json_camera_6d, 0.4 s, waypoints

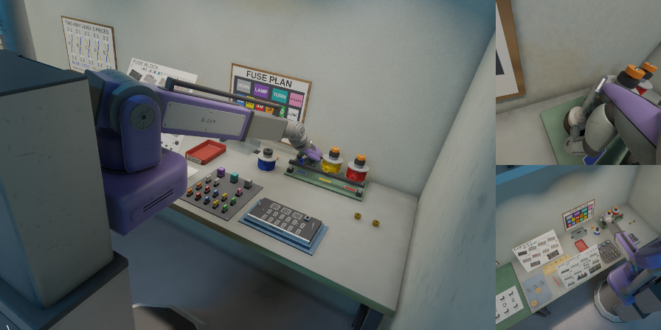R 245 -7 1341, -14 64 76, 99 2 16, 15, tips 17 23 104, 17 72 105, 7 34 81, -8 30 74, -16 31 65. Base. Camera 656, 10 -86 -49
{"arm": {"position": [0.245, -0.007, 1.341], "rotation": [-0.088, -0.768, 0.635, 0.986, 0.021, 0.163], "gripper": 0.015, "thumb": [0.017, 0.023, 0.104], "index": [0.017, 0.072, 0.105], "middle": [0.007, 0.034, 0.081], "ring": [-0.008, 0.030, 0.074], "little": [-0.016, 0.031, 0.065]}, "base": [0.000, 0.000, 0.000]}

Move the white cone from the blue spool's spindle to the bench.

{"arm": {"position": [0.249, -0.053, 1.314], "rotation": [-0.088, -0.768, 0.635, 0.986, 0.021, 0.163], "gripper": 0.000, "thumb": [0.017, 0.030, 0.102], "index": [0.018, 0.066, 0.103], "middle": [0.007, 0.032, 0.075], "ring": [-0.008, 0.028, 0.068], "little": [-0.016, 0.030, 0.059]}, "base": [0.000, 0.000, 0.000]}
